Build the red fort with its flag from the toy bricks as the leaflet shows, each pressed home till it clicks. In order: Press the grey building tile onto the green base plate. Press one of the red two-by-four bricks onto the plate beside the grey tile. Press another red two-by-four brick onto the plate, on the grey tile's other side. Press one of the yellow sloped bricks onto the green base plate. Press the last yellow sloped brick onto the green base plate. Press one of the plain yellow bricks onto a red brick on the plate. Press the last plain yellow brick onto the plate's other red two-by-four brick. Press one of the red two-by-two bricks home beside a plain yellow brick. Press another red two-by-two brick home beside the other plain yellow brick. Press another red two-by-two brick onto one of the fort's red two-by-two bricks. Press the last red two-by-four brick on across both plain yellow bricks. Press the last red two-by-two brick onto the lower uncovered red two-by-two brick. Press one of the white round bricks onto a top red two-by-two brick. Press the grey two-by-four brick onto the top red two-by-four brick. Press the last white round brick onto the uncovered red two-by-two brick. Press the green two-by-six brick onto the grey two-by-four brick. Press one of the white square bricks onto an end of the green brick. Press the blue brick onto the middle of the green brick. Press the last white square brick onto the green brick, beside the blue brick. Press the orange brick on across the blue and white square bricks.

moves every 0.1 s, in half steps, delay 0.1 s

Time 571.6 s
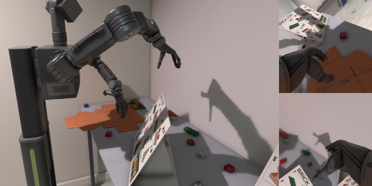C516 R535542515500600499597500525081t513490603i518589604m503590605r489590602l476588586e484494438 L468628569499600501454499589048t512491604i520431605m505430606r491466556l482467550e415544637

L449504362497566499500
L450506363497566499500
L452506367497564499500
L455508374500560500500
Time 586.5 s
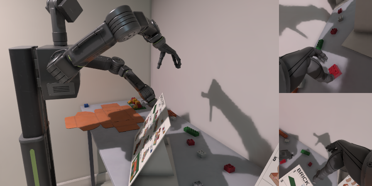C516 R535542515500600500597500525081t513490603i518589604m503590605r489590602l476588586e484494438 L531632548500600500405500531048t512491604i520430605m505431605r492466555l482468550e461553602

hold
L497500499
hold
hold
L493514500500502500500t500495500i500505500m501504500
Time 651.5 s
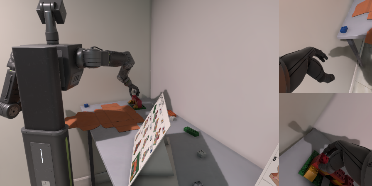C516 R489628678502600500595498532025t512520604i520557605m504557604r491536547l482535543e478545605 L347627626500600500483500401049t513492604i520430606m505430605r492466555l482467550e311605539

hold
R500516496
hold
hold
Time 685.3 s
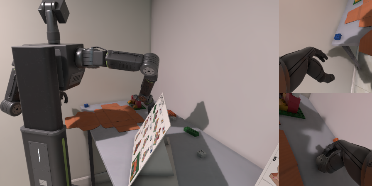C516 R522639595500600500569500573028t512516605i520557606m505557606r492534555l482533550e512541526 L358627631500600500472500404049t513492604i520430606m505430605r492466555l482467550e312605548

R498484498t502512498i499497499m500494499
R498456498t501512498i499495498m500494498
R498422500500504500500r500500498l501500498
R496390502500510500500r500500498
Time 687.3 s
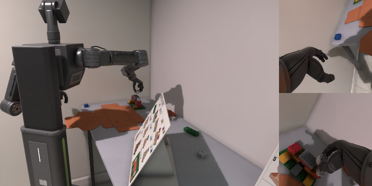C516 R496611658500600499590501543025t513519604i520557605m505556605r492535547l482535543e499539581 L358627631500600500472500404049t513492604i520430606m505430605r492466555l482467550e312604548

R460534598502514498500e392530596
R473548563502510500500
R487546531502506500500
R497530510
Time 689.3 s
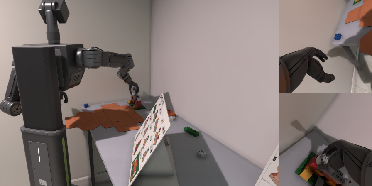C516 R489622677501600497593500536025t513519604i520557605m505556605r492535547l482535543e478547600 L357627631500600500472500404049t513492604i520430606m505430605r492466555l482467550e312605548

R498504498
R500504498
hold
Rt500515497i499493499r499501499
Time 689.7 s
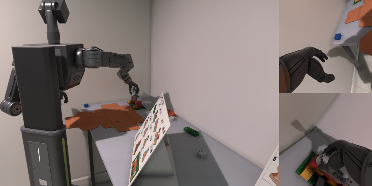C516 R489622677501600496593500536025t513519604i520557605m505556605r492535547l482535543e477548600 L357627631500600500472500404049t513492604i520430606m505430605r492466555l482467550e312605548

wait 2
Rt500508498i500497499m500496498
R500500498t500501500i500500499m500499500r501499500
Rt500499500i500501500m500501500
R500498498t500499500i500502500m500502500
R500490498t500498500i500502500m500503500
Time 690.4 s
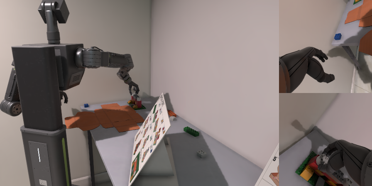C516 R489623677501600496593500536028t513517605i520558605m505556605r492535547l482535543e477548601 L357627631500600500472500404049t513492604i520430606m505430605r492466555l482467550e312605548

R500482496t500498500i500503500m500503500
R500474496t500496500i500504500m500506500r499500503l500499503
R498468498t500505500i500498500m500497500r499499508l500498507
R498472498504500502500t500507500i500496500m500495500
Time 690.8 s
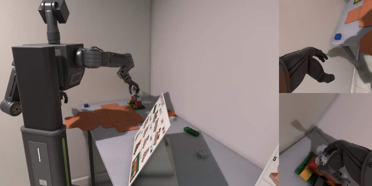C516 R489621677501600496593500536033t513515605i520561605m505560605r492535547l482535543e478546600 L357627631500600500472500404049t513492604i520430606m505430605r492466555l482467550e312605548

R498480498508500503500t500507500m500495500
R500488498t500506500i500496500m500495500r500500502
R500490498t500505500i500496500m500495500
Rt500505500i500496500m500495500
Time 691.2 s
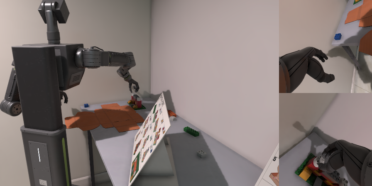C516 R488617677500600500593500536022t513521605i520557605m505556605r491534555l482533550e481544599 L357627631500600500472500404049t513492604i520430606m505430605r492466555l482467550e312605548

Rt500505500i500496500m500495500
R498500498t500505500i500496500m500495500
R498502498t499505500i500496500m500495500
R500506498t499505500i500495500m500495500
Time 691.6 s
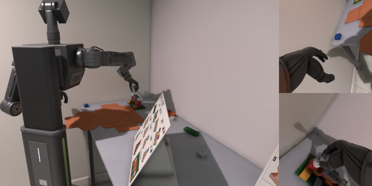C516 R489617677500600500593500536011t513527605i520552605m505550606r491534555l482533550e481544599 L357627631500600500472500404049t513492604i520430606m505430605r492466555l482467550e312605548

R500506498t500505500i500495500m500495500
R500506498t500505500i500495500m500495500
R500508498t500506500i500495500
R500510498t500503500i500496500m500499500
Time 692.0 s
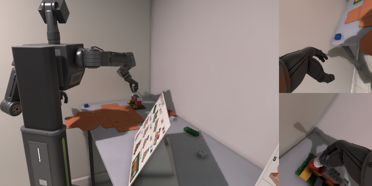C516 R489618677500600500593500536000t513533605i520546605m505544606r491534555l482533550e481545599 L357627631500600500472500404049t513492604i520430606m505430605r492466555l482467550e312605548

R500512498t500507498i499497499m500497498l501500500
R498514498t501511496i499496498m500495497r500500498l501500499
R498518498t501516494i498493497m500493496l501500498
R498520498t502519492i498492497m499492496r500500498
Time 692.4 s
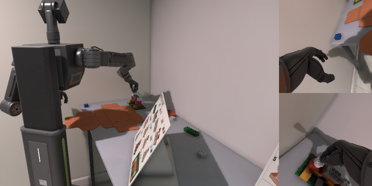C516 R489619677500600500593500536000t513536605i520543605m505542605r491534555l482533550e480546599 L357627630500600500472500404049t513492604i520430606m505430605r492466555l482467550e312605548

R498522496t502518492r500500498l501500498
Rt501514494i498494498m499494497r500500498l501500498
R498522496t502514494r500500498
Rt502514494r500500498l500500498
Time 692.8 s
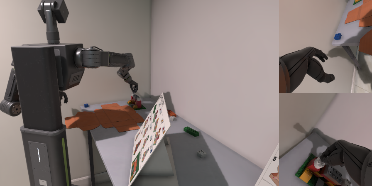C516 R489619677500600501593499536000t512538604i519541604m504540604r492534552l483533547e480546599 L357627630500600500472500404049t513492604i520430606m505430605r492466555l482467550e312605548

Rt501511496i499498499m500497498r500500498l500500498
Rt500503498i501502500m499501500r500500498
Rt500502499i501502501r500501499l500501499
Rt500504498i501502501r500501500l500501501
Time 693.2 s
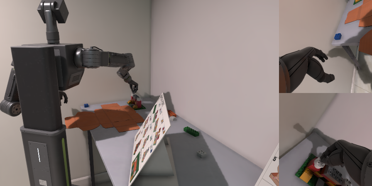C516 R489619677500600501593499536000t512535605i519541604m505540604r492534550l482533545e480546599 L357627630500600500472500404049t513492604i520430606m505430605r492466555l482467550e312605548

Ri501502501r500501501
R500516498
R498508498e496496504
R498498498t500504498
R498488498i501503501
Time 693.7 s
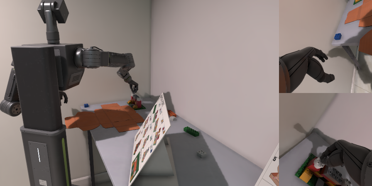C516 R489619677500600501593499536000t512535604i519540604m504541604r492535551l482534546e480546599 L357627630500600500472500404049t513492604i520430606m505430605r492466555l482467550e312605548

R500476498t500500499i501506501m500503501r500500501l500500501
R500466496t499487501i502514502m500515502r500500502l500499502
R498468496t499475501i501523501m500521501l500499503
R498480496t499473501i501522501m500523501r500500502
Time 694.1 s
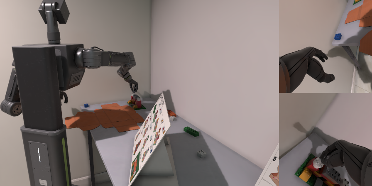C516 R489617677500600500593500536000t512534604i521547605m504545605r492535552l482534547e481544599 L358627631500600500472500404049t513492604i520430606m505430605r492466555l482467550e312605548

Ri499516499m500518499l501499502
R500496498t501491499r500500502l500500501
Rl500500501
Rt501500500i499501500m501501500
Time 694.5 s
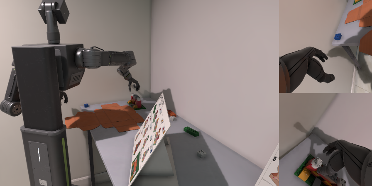C516 R488615677500600500593500536048t512509605i521569606m504569605r492535554l482532549e482542599 L357627631500600500472500404049t513492604i520430606m505430605r492466555l482467550e312605548

R500496498i499500500r500499501 L500498498
R500488498e496488502 L500488498e500490502
R500470498e496472502 L500472498e500472502
R498452498e498454502 L500452498e500456504
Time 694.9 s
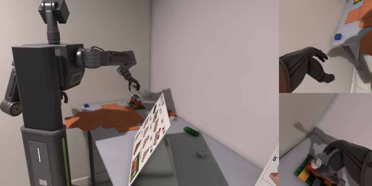C516 R489614677500600500593500536049t512508604i520570605m505570605r492534555l482533550e482542599 L357626631500600500472500404049t513492604i520430606m505430605r492466555l482467550e312605548

R498438496e500444500 L498438498e503448506
R500434496e500442500 L498434498e503446506
R500436498e500442500 L498436498e503446506
R500446498e496448502 L500446498e500446502
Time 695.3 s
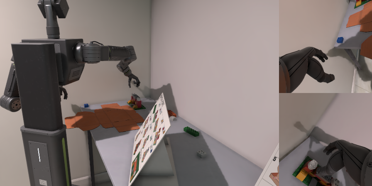C516 R488605677500600500593500536049t512509605i520570605m505570605r492534555l482533550e482533598 L357618631500600500472500404049t513492604i520430606m505430605r492466555l482467550e312597548

R498464498e494460504 L500464498e500452498
Le500468498
hold
hold
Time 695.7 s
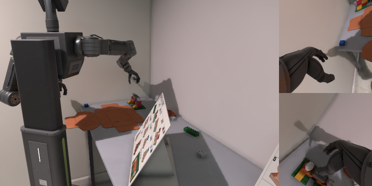C516 R488599677500600500593500536049t512509605i520570605m505570605r492534555l482533550e482526599 L357611631500600500472500404049t513492604i520430606m505430605r492466555l482467550e312589548

hold
hold
B498498500
B494494500
B489488500
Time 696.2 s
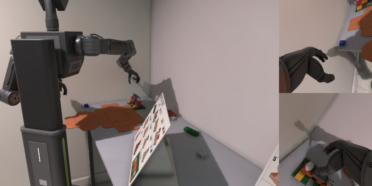C516 R488599677500600500593500536049t512509605i520570605m505570605r492534555l482533550e482526598 L357611631500600500472500404049t513492604i520430606m505430605r492466555l482467550e312589547

B483481500
B478475500
B473469500
B468464499
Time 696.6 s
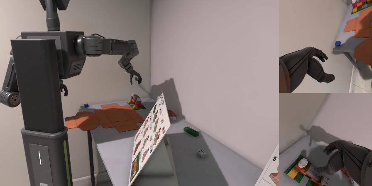C516 R493598668500600500593500536049t512509605i520570605m505570605r492534555l482533550e487525590 L362611622500600500472500404049t513492604i520430606m505430605r492466555l482467550e318588538

B464460499
L502498498 B460457499
B457453500
B455450500
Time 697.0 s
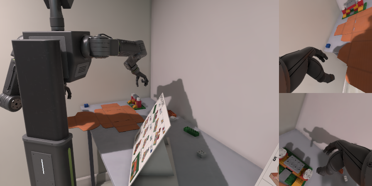C516 R506598649500600500593500536049t512509605i520570605m505570605r492534555l482533550e499525570 L375611603500600500472500404049t513492604i520430606m505430605r492466555l482467550e329589519

B454448500
B453448499
B452447499
B453448499
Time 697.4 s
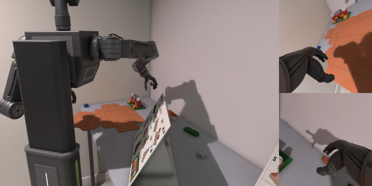C516 R522598623500600500593500536049t512509605i520570605m505570605r492534555l482533550e515526545 L391611577500600500472500404049t513492604i520430606m505430605r492466555l482467550e345589494

B454449500
B456451500
B458453499
B461457499
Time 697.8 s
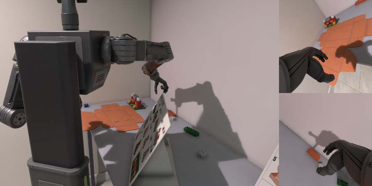C516 R537598597500600500593500536049t512509605i520570605m505570605r492534555l482533550e530526519 L406610552500600500472500404049t513492604i520430606m505430605r492466555l482467550e361589469

B465461500
B469466500
B474471500
B479476499
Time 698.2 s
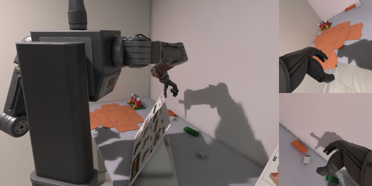C516 R550598577500600500593500536049t512509605i520570605m505570605r492534555l482533550e542526499 L419610532500600500472500404049t513492604i520430606m505430605r492466555l482467550e373589449

B484482500
B489489500
B495495500
hold
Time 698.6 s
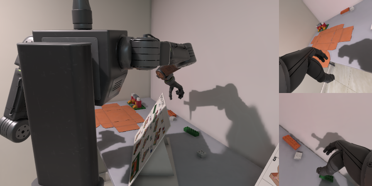C516 R556598568500600500593500536049t512509605i520570605m505570605r492534555l482533550e548526490 L425610522500600500472500404049t513492604i520430606m505430605r492466555l482467550e378589440

hold
hold
hold
hold
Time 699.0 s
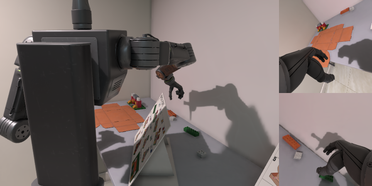C516 R555599568500600500593500536049t512509605i520570605m505570605r492534555l482533550e548526489 L424611523500600500471500404049t513492604i520430606m505430605r492466555l482467550e379589440

R512508477
R524520458500498500500
R540536432500494500500
R554544415500490500500
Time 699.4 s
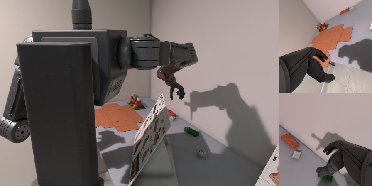C516 R557600565500600500593500536049t512509605i520570605m505570605r492534555l482533550e551526488 L424611522500600500471500404049t513492604i520430606m505430605r492466555l482467550e379589440

R561550402500488500500
R563556398500486500500e565504424
R559566402500486500500
R554578411500486500500
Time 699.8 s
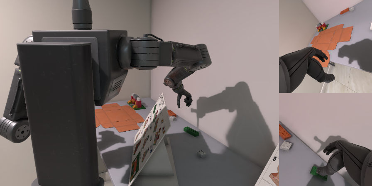C516 R567608551500600500591499542049t512509605i520570605m505570605r492534555l482533550e562527476 L425610522500600500471500404049t513492604i520430606m505430605r492466555l482467550e379589440

R542590428500486500500
R531598447500488500500
R517590468500490500500
R508574483
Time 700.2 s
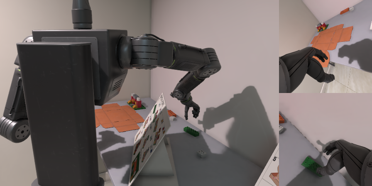C516 R574622538500600500587500549049t512509605i520570605m505570605r492534555l482533550e567532468 L425611522500600500471500404049t513492604i520430606m505430605r492466555l482467550e379588440

R501546494500496500500
hold
hold
R498500498
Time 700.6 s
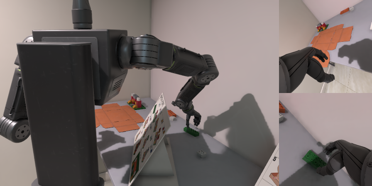C516 R576631537500600500586500551049t512509605i520570605m505570605r492534555l482533550e565537468 L425611522500600500471500404049t513492604i520430606m505430605r492466555l482467550e379588440

hold
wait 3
R496498500
hold
hold
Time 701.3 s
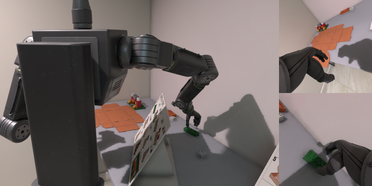C516 R575632537500600500586500551049t512509605i520570605m505570605r492534555l482533550e565538468 L425611522500600500471500404049t513492604i520430606m505430605r492466555l482467550e379588440

hold
hold
R498514498t500505500i500495500m500495500e493506509
R498528498e485516515
R498538498t500505500i500495500m500495500
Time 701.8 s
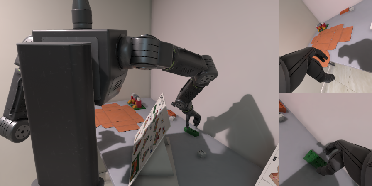C516 R575633537500600500586500551045t513510605i520568605m505568605r492534555l482533550e565538468 L425611522500600500471500404049t513492604i520430606m505430605r492466555l482467550e379588440

R500538500t500504500i500495500m500495500
R498526500t500504500i500495500m500495500
Rt500504500i500495500m500495500
R498502498t500504500i500495500m500495500
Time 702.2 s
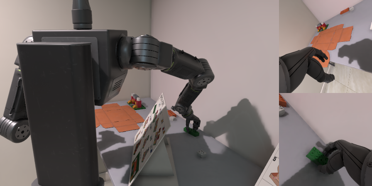C516 R575639537500600500586500551034t513515605i520562605m505562605r492534555l482533550e562542471 L425611522500600500471500404049t513492604i520430606m505430605r492466555l482467550e379589440

Rt500504500i500495500m500495500
Rt500501500i500494500m500495500
Rt500503499i500498499m500498499
Rt501510498i499497499m500497498r500500499l501500499
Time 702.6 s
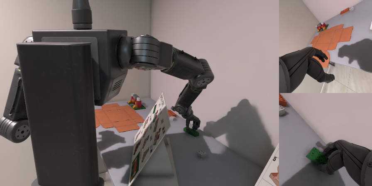C516 R575639537500600500586500551029t513516605i520557606m505558606r492534555l482533550e562542471 L425611522500600500471500404049t513492604i520430606m505430605r492466555l482467550e379589440

Rt501517496i499495498m500495497r500500497l501500498
R500486498t501517496i499494498
R500460500i499492498m499493498l501500498
R499428506500506500500r500500498l501500498
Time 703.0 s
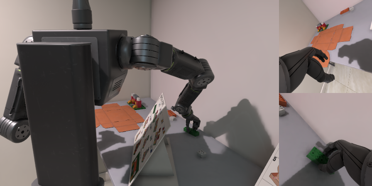C516 R575638537500600500586500551027t513519604i520558605m506558605r492534553l483533548e562542471 L425611522500600500471500404049t513492604i520430606m505430605r492466555l482467550e379589440

R499398514500516500500r500500498e522442496
R498384524500522500500r500500498l500500498e515438507
R499378532500526500500e507438513
R497390534498524500500r500500498l500500498
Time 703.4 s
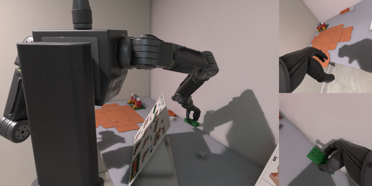C516 R576623540500600501590500544027t512519604i519558605m505558605r492534551l483533546e566534469 L425611522500600500471500404049t513492604i520430606m505430605r492466555l482467550e379589440

R497408530498520500500
R496436522
R497464512500506500500r500501498l500501499
R498484504
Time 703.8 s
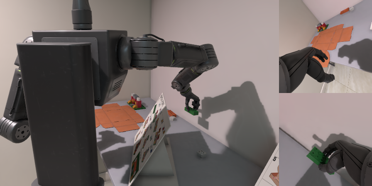C516 R575609545500600500594500534027t512519604i519558605m505558605r492534549l483533544e566527471 L425611522500600500471500404049t513492604i520430606m505430605r492466555l482467550e379589440

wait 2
Rr499501499l500501499
hold
B503503500
B508509500
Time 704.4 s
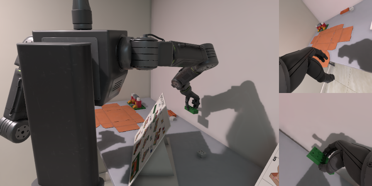C516 R575608545500600500594500534027t512519604i519558605m505558605r492535547l482535543e566526472 L425611522500600500471500404049t513492604i520430606m505430605r492466555l482467550e379589440

B514515500
B519521500
B524527500
B529533500
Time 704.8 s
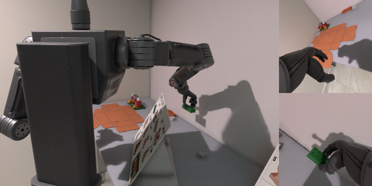C516 R571608551500600500594500534027t512519604i519558605m505558605r491535547l482535543e561526479 L421610529500600500471500404049t513492604i520430606m505430605r492466555l482467550e375589447

B533538500
B537542500
B541545500
B543548500
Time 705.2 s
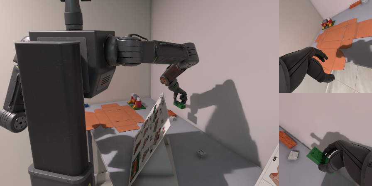C516 R560608569500600500594500534027t512519604i519558605m505558605r491535547l482535543e550526496 L409610547500600500471500404049t513492604i520430606m505430605r492466555l482467550e363589465

B545550500
B547552500
B548553500
B547553500
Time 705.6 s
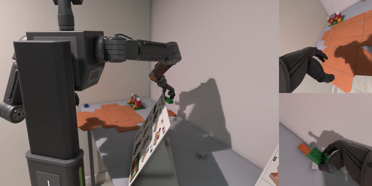C516 R545608594500600500594500534027t512519604i519558605m505558605r491535547l482535543e535526521 L395610572500600500471500404049t513492604i520430606m505430605r492466555l482467550e349589489

B546552500
B545551500
B543549500
B541546501
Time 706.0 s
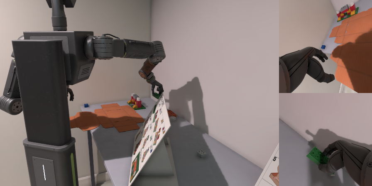C516 R529608620500600500594500534027t512519604i519558605m505558605r491535547l482535543e520526547 L378611598500600500471500404049t513492604i520430606m505430605r492466555l482467550e333589515

B538542501
B534537500
B529533499
B524528500
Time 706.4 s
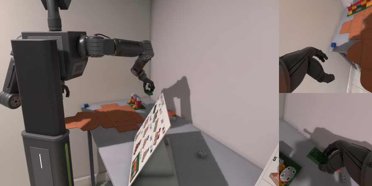C516 R516608642500600500594500534027t512519604i519558605m505558605r491535547l482535543e507526568 L365611619500600500472500404049t513492604i520430606m505430605r492466555l482467550e320589536

B519522500
B514515500
B509509500
hold
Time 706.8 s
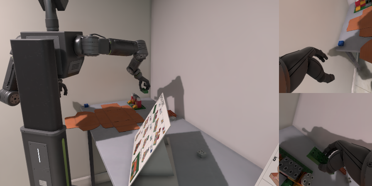C516 R509607653500600500594500534027t512519604i519558605m505558605r491535547l482535543e500526579 L358611630500600500471500404049t513492604i520430606m505430605r492466555l482467550e313589547

Rt500515497m500493498r500501500
hold
hold
hold
